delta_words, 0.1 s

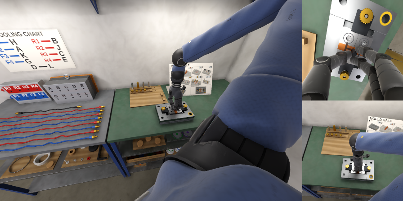R 167 526 547, 4 100 -5, 41 -6 -91, 0, tips 0 -13 176, 15 15 179, -15 3 175. Base. Head -44 40. Camera 609, 0 65 76, 100 0 0

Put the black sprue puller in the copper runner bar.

R down 4 near 1 tipaway 0 open 7t500495500i500503499m500505500 E500500
